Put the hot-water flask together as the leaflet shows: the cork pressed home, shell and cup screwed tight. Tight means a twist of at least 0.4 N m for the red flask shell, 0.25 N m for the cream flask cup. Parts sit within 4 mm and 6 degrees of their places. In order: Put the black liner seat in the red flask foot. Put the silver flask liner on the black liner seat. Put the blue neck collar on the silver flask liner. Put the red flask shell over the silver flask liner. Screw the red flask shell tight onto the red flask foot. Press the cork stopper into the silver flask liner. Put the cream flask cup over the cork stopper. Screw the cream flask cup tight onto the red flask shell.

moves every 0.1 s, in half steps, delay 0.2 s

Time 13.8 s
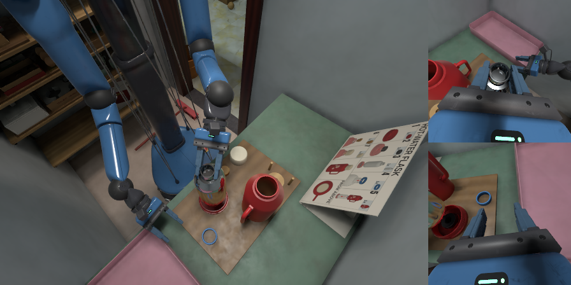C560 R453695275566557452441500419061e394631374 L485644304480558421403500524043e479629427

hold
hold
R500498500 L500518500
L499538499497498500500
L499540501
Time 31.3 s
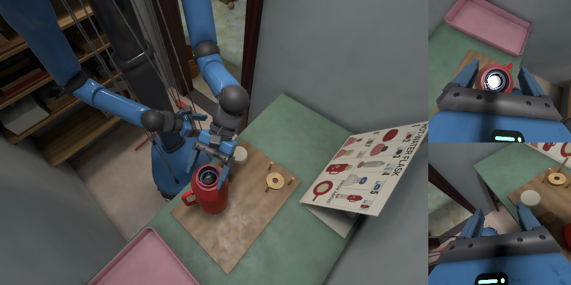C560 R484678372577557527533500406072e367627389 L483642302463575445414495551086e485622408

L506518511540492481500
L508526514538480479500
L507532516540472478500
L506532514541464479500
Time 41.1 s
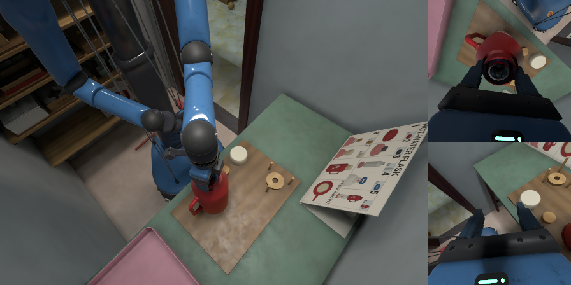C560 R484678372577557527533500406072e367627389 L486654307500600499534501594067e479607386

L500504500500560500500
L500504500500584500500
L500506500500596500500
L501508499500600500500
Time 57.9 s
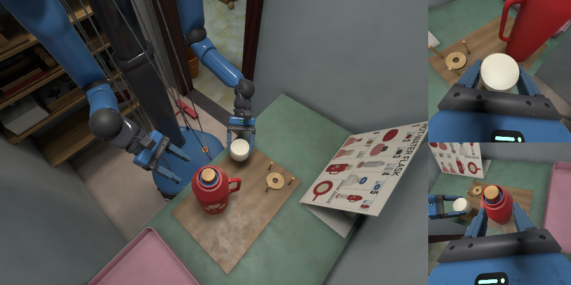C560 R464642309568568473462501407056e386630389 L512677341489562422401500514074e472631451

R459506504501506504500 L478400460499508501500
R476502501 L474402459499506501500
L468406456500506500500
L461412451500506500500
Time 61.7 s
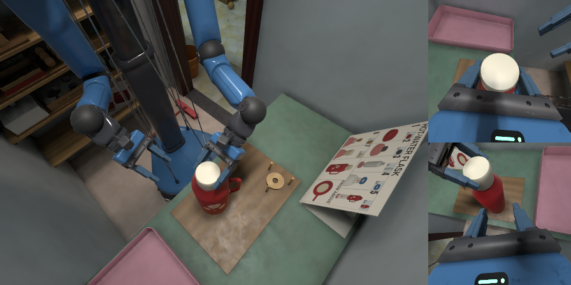C560 R453644310564571470458500409056e385629396 L484648305438562452439500579074e490621409

L501504504501518499500
hold
L500504503501502499500
hold
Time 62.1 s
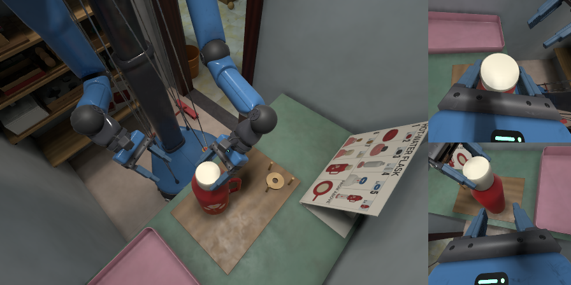C560 R453644310564571470458500409056e385629396 L483648306433562459448500585074e493618404

L501504501501500499520
hold
hold
hold
hold
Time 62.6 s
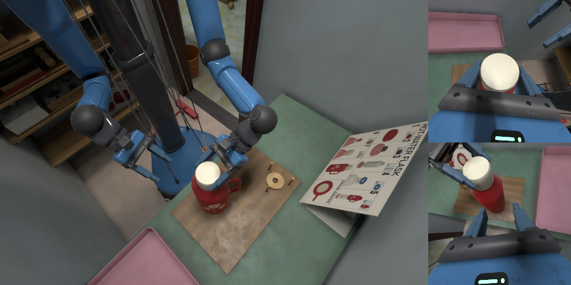C560 R453644310564571470458500409056e385629396 L484649306433562459448500585087e493618404

hold
L501494501
L501472501511496497500
L503450503523490492500
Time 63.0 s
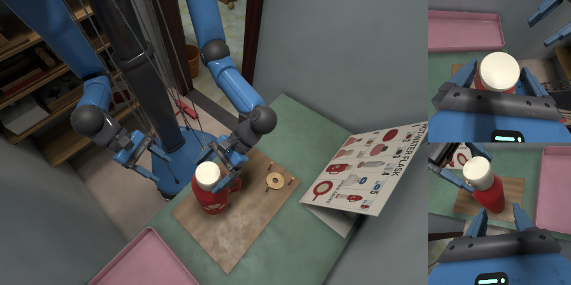C560 R453644310564571470458500409056e385629396 L484648306433562459448500585094e493618404

L506446503533486485500
L506458503540484481500
L507482501544476476500
L507506501544468471500
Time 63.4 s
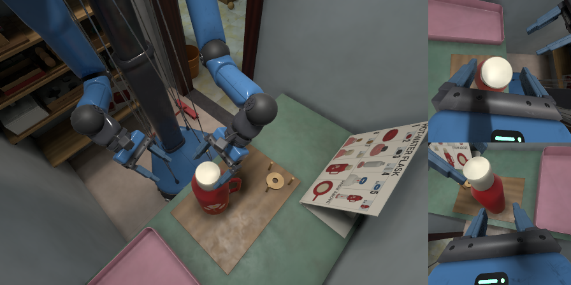C560 R453644310564571470458500409056e385629396 L485638306447580471437485576094e492614397

L507528501541460468500
L507542501540454466500
L504548501536448465500
L500544503532446464500
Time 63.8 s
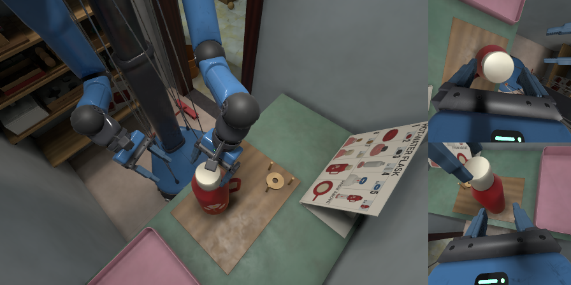C560 R453644310564571470458500409056e385629396 L487643307472595485415482550094e487610390

L496534504524454468500
L496520501517466475500
L497510503509482486500
L499502501
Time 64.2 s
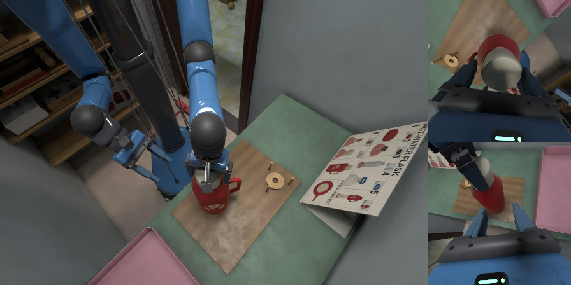C560 R453644310564571470458500409056e385629396 L486651307498600499401498515094e480607386

hold
L501500501500500500500
hold
hold
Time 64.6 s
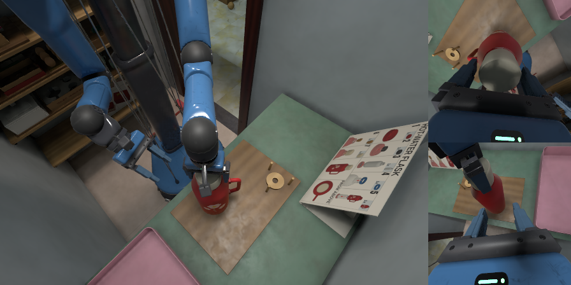C560 R453644310564571470458500409056e385629396 L486651307500600500401500513094e480607386

hold
L499498499500500500460
L500498497500500500460
L500500497500500500460
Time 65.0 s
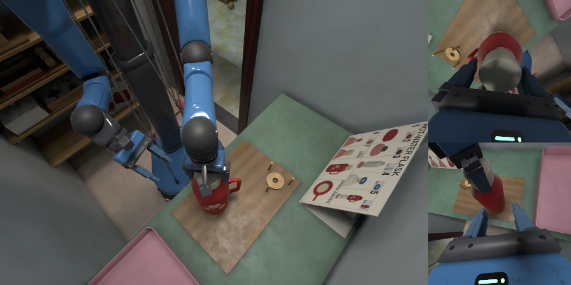C560 R453644310564571470458500409056e385629396 L486651307500600500401500513094e480607386

L500500500
L499500501500500500460
L500500500500500500490
L501500501500500500490
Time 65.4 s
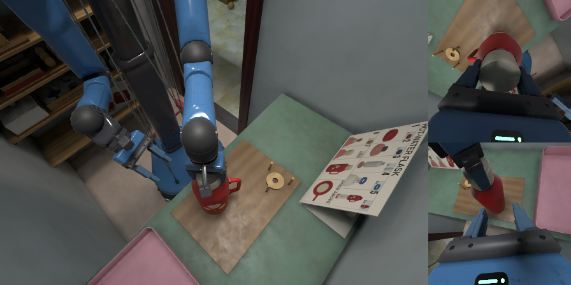C560 R453644310564571470458500409056e385629396 L486651307500600500401500513076e480607385

L501500501500504500490
L500500500500524500500
L500502500500550500500
L501504501500576500500
L501506501500594500500
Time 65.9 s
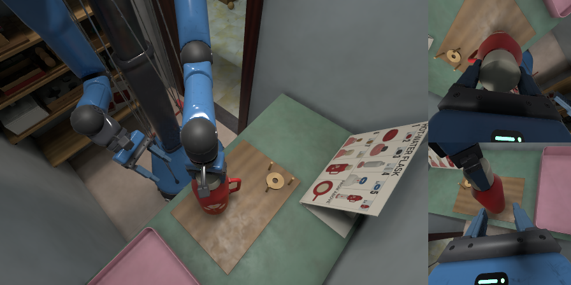C560 R453644310564571470458500409056e385629396 L486652307500600500405500532076e480606385

L501506501500602500500
L501508501501604501500
L501510501501604501500
L501512501500604500500
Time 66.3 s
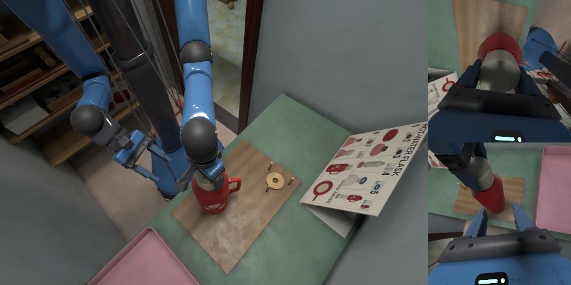C560 R453643310564571470458500409056e385629396 L486652307500600500445500583076e480607385

L501512501501604499500
L501514501503604500500
L501516501503604500500
L501516501501604499500
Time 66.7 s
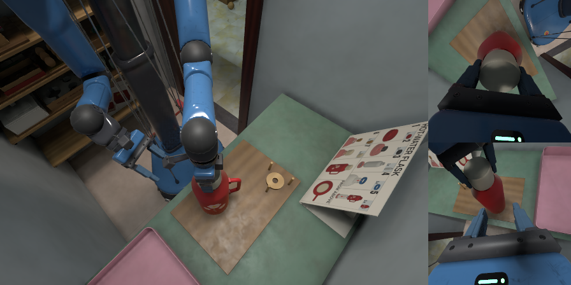C560 R453643310564570470458500409056e385629396 L486652307500600500531500595076e480607385

L501516501501606499500
L501516501503604500500
L503516500503604500500
L501518501501604499500
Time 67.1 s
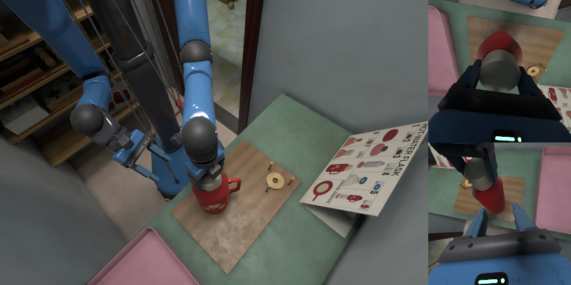C560 R453643310564570470458500409056e385629396 L486652307500600499585500552076e480607386

L501518501501604499500
L501518501501604499500
L503518500501604499500
L501518501501606499500
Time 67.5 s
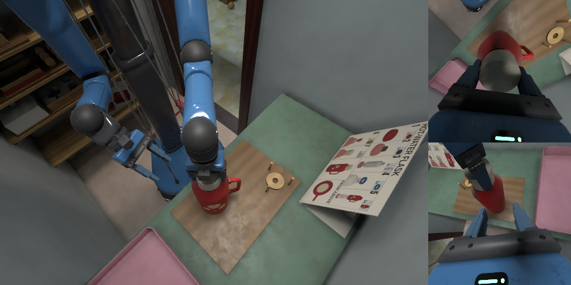C560 R453643310564570470458500409056e385629396 L486652307500600499597500475076e480607385

L501518501501606499500
L500518500501604499500
L500518500500604497500
L501518501500604497500
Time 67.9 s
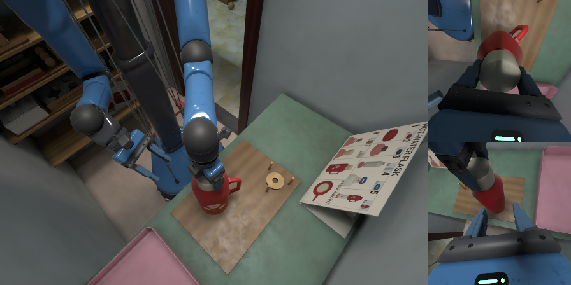C560 R453643310564570470458500409056e385629396 L486652307499600500540500408076e480606385

L501518501499604499500
L500518500500604500500
L500518500500604500500
L500518500500602500500
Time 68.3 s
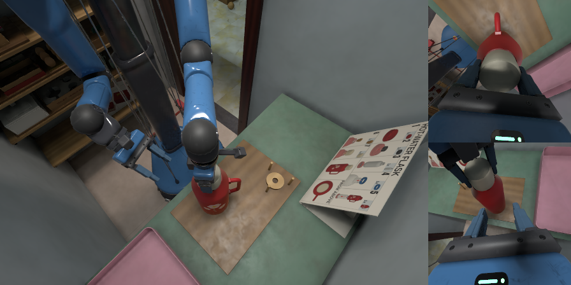C560 R453643310564570470458500409056e385629396 L486652307500600500471500404076e480606385

L500518500500588500500
L501518501500572500500
L501518501500554500500
L499516501500542500500
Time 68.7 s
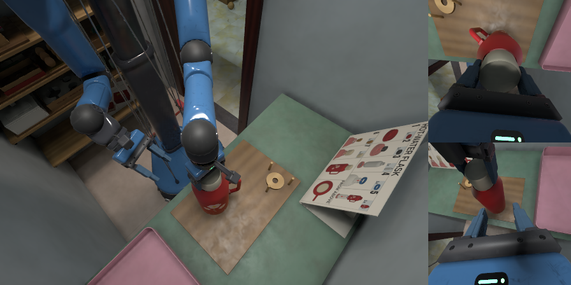C560 R453643310564570470458500409056e385629396 L486653307500600500414500449076e480606385

L499514501501532501500
L499512501501522501500
L500512503501516501500
hold
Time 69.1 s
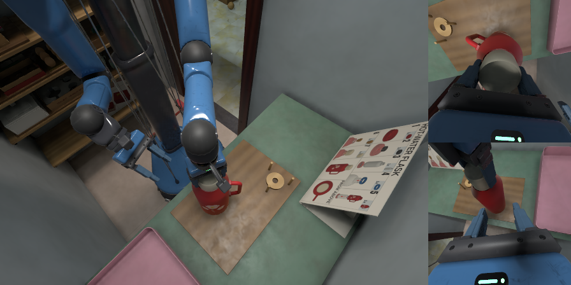C560 R453643310564571470458500409056e385629396 L486653307501600500406500466075e480607385

hold
L499512501
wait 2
L499504501501506501519
L499498501
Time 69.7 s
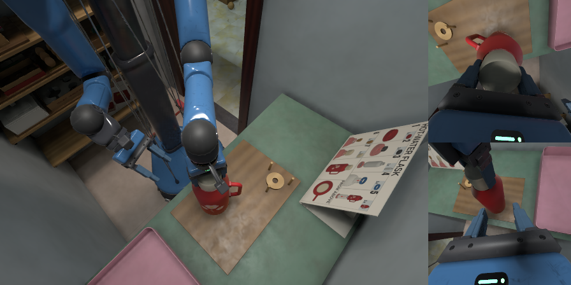C560 R453643310564571470458500409056e385629396 L486653307500600500405500469075e480607385

L499496501
hold
hold
L500494503499500499500
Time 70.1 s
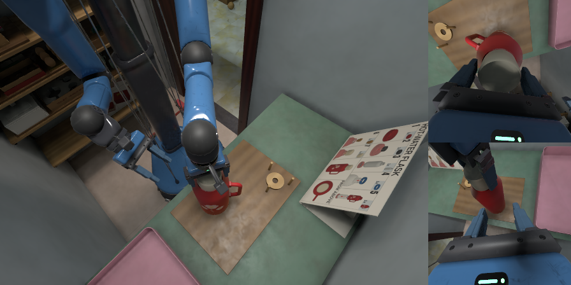C560 R453644309564571470458500409056e385629396 L486653307500600500404500471094e480607386

L500474503492498494500
L499452504483496491500
L497446511476494487500
L496450521472494483500
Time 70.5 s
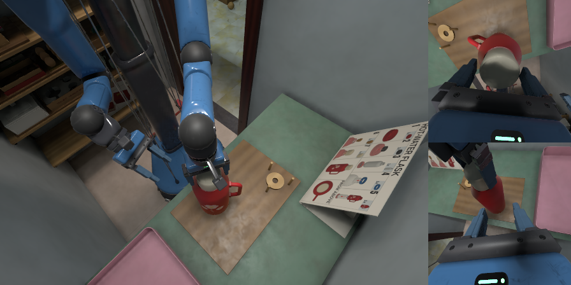C560 R453644309564571470458500409056e385629396 L486645308505599491405502469094e479609388

L494460531470492484500
L495470535469492486500
L500484540469492486500
L505496545470490487500
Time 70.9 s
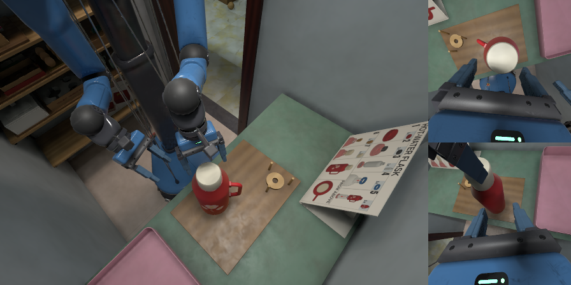C560 R453643310564571470458500409056e385629396 L485638313516594471407505464094e475619401

L509506550469488488500
L511514557469488488500
L512522569470490490500
L512524578473490490500
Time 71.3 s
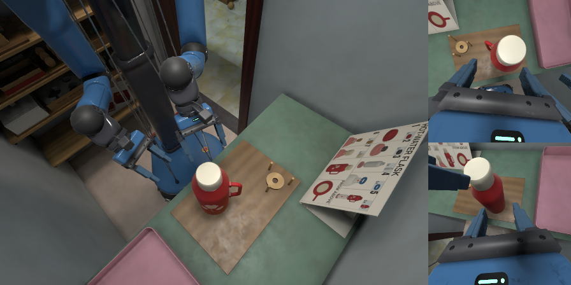C560 R453644310564571470458500409056e385629396 L487639326529581450411503454094e474628423

L509522575479492493500
L505516562484494496500
L504512544492496497500
L503508525496498499500
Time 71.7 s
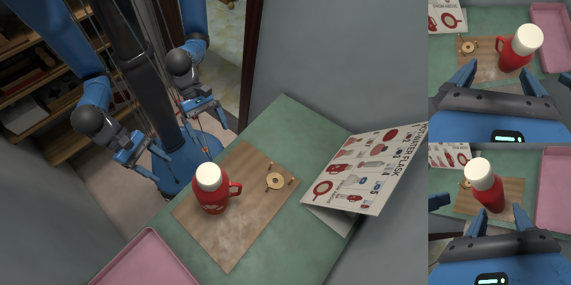C560 R453643310564571470458500409056e385629396 L489643341535572440414500450094e475631449

L501504510
L500502503
hold
hold
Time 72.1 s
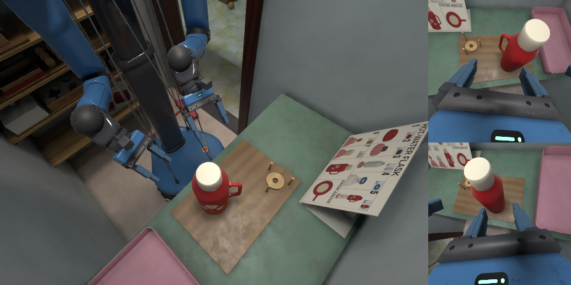C560 R453644310564571470458500409056e385629396 L489644344536571439414500449094e475631454

hold
hold
hold
hold
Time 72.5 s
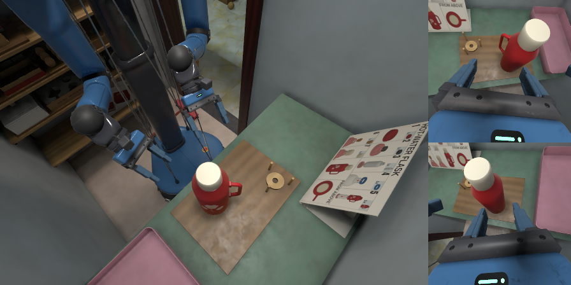C560 R453643310564571470458500409056e385629396 L489644344536571439414500449094e475631454

hold
hold
hold
hold
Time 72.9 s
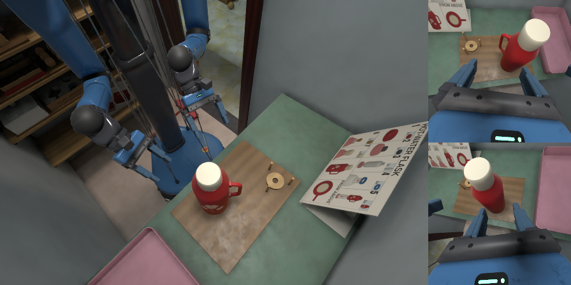C560 R453644310564571470458500409056e385629396 L489644344536571439414500449094e475631454

done
